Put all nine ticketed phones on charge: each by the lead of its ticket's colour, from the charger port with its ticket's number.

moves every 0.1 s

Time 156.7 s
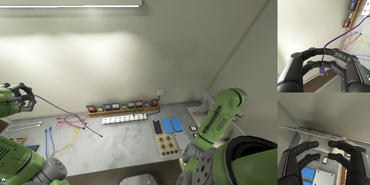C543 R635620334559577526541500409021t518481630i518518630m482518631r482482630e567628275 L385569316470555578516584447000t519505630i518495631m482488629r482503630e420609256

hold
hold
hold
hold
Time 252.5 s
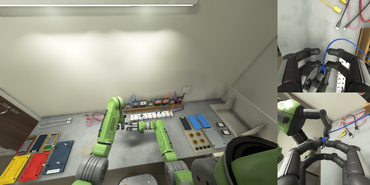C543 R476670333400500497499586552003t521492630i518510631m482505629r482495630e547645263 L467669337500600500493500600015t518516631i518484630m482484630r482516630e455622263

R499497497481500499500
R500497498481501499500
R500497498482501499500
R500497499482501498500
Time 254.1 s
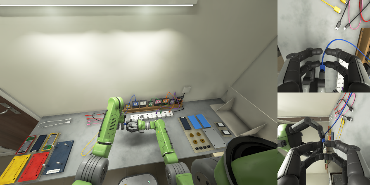C543 R476668333400503498503600500003t517492631i518510631m482505629r482495630e547644260 L467669337500600500493500600004t518510630i518490630m482484630r482510630e455622263

Lt500497500r500496500
Lt500497500i500505500r500500501
Lt500497500r500501500
Lt500496500
Lt500499499i500503498m500503499r500496498
hold
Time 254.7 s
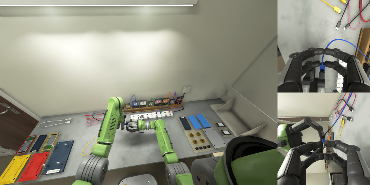C543 R476668333400503498503600500003t517492631i518510631m482505629r482495630e547644260 L467669337500600500493500600000t518507631i518494631m482484630r482510630e455622263

Lt500490492i500517488m500518490r500482489
Lt500481485i500528476m500529479r500472477
Lt500477479i500532467m500532472r500469470
Lt500478480
Lt500481483i500528472m500529476r500472475
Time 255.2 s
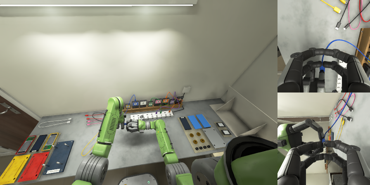C543 R476668333400503498503600500003t517492631i518511631m482505629r482495630e547644260 L466669337500600500493500600000t517505629i518496629m482488629r482505629e455622263

Lt501493492i500514487m500519488r500485488
Lt501506499i500494498m500503498r500503499
Lt500513502i500486502m500496502r500510502
Lt500511503i500486503m500495502r500512502
Lm500494502r500512503
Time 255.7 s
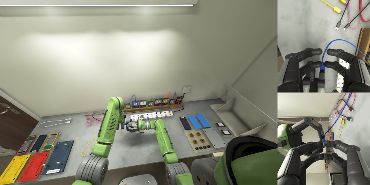C543 R476668333400503498503600500003t517492631i518511631m482505629r482495630e547644260 L467669337501600500493500600014t518516630i518486630m482487630r482512630e455622263

Lt500501500i500496501m500495501r500504501
Li500499500
R500499500 Lt500499500i500501500m500499500r500498500
R500499502 Lm500501500
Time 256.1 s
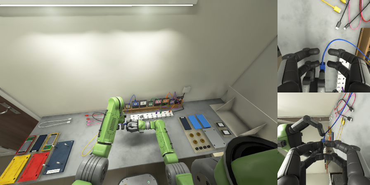C543 R476667333400503498503600500003t517492631i518511631m482505629r482495630e547644261 L467669337500600500493500600019t518517630i518483630m482482631r482516631e455622263

Lt500495500i500504500m500505500r500495500
Li500504500m500505500r500495500
Li500504500m500505500r500495500
Lt500497500i500505500m500505499r500495499
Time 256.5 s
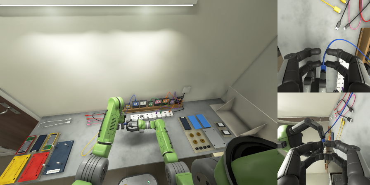C543 R476667334400503498503600500003t517492631i518511631m482505629r482495630e547644261 L467669337500600500493500600011t518513630i518486630m482487631r482512631e455622263

Lt500497500i500505500m500501499r500500499
Lt500497500i500505500
Rt502523479i499465465 Lt500496500i500505500m500499500
Lt500496500i500505500
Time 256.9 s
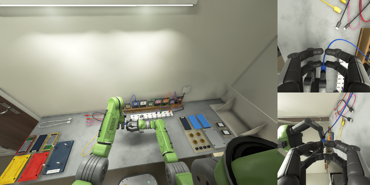C543 R476667334400503498503600500003t518492631i518511631m482505629r482495630e547644261 L467669337500600500493500600001t518509630i518492631m482488630r482512631e455622263

Lt500496500i500505500
Lt500496500i500505500
Lt500496500i500506500
Lt500495499i500506499
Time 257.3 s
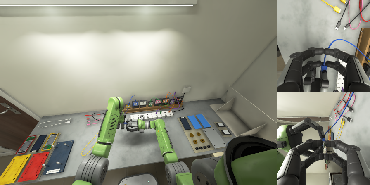C543 R476667334400503498503600500003t521492631i518510631m482505629r482495630e547644261 L467669337500600500493500600000t518506632i518494633m482488631r482513631e455622263

Lt500494499
Lt500496496i500507495m500504498r500496498
Lt500488490i500520485m500516490r500484490
Lt501480481i500531471m500527479r500472479
Lt501476478i500535463m500529475r500470474
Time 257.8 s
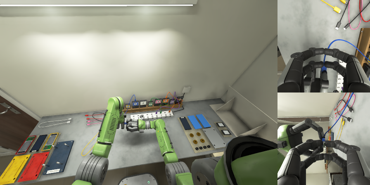C543 R476667334400503498503600500003t521492631i518510631m482505629r482495630e547644261 L467669337500600500493500600000t518505631i518495632m482493628r482509629e455622263

Lt500478481i500533468m500526479r500472477
Lt499480484i500530473m500523482r500475481
Lt499480482i500531471m500525480r500473478
Lt500485487i500524479m500519486r500479484
Lt500498495i500507492m500506496r500492495
Lt500509500i500491499m500494502r500504501
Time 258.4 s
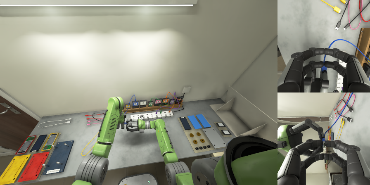C543 R476667334400503498503600500003t521492631i518510631m482505629r482495630e547644261 L467669337500600500493500600000t518506630i518496631m482493628r482509629e455622263

Rt497523480i501465465 Lt500510500i500489499m500491502r500507501
Li500490501m500490502r500508501
Lm500493502r500507502
Lm500498501r500503501
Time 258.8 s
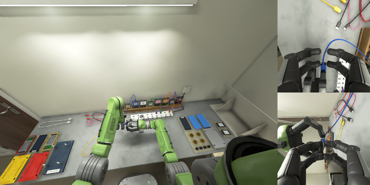C543 R476667334400503498503600500003t517491631i518510631m482505629r482495630e547644261 L467669337501600500493500600014t518515630i518486630m482484630r482516630e455622263

Lm500501500r500499500
R501499500
R502499500 Lt500497501i500502501m500502500r500498500
Lt500495500i500505500m500505500r500495500
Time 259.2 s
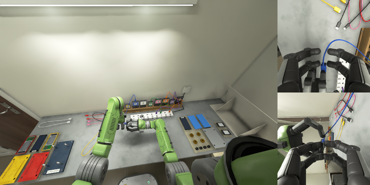C543 R476667334400503498503600500003t516491631i518510631m482505629r482495630e547644261 L467669337500600500493500600014t518515630i518485631m482485631r482516631e455622263

Lm500505500r500495500
Lt500496500i500505500m500505500r500495500
Lt500497500i500505500m500505500r500495500
Lt500497500i500505500m500505500r500495500
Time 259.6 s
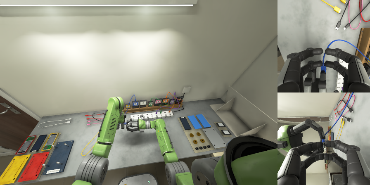C543 R476667334400503498503600500003t516491631i518510631m482505629r482495630e547644261 L467669337500600500493500600002t518510631i518491631m482490631r482510631e455622263

Lt500497500i500505500m500502500r500495500
Lt500496500i500505500m500500499r500494499
Lt500496500i500505500r500500499
Lt500495500i500506499r500500499
